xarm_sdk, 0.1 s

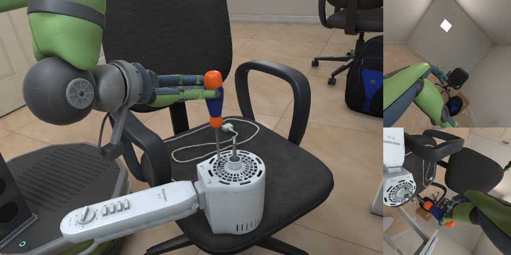R -12 -757 774, 71 -68 -18, 64 73 -25, 21, tips 26 49 144, 23 87 145, 6 83 146. L 532 -87 1014, 38 -88 -27, -92 -36 -12, 118, tips 15 27 141, 23 -110 144, 6 -110 144. Camera -432 -980 987, 72 47 -52, 50 -86 -10
right.set_servo_cartesian([-11.6, -756.7, 774.4, -126.6, 72.1, -169.4])
right.set_gripper_position(150)
right.move_thumb(26.5, 49.3, 144.5)
right.move_index(23.1, 87.4, 145.4)
right.move_middle(6.0, 82.9, 146.5)
left.set_servo_cartesian([532.2, -87.4, 1014.5, -156.6, -72.8, -91.0])
left.set_gripper_position(850)
left.move_thumb(15.1, 27.5, 140.9)
left.move_index(23.2, -110.2, 143.8)
left.move_middle(6.1, -110.3, 143.7)

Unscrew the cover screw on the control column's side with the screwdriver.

right.set_servo_cartesian([-13.8, -750.8, 780.0, -125.5, 72.1, -187.5])
right.set_gripper_position(44)
right.move_thumb(27.1, 84.6, 131.9)
right.move_index(23.1, 65.4, 142.6)
right.move_middle(6.0, 67.6, 142.7)
left.set_servo_cartesian([532.2, -86.8, 1014.3, -156.8, -72.9, -90.9])
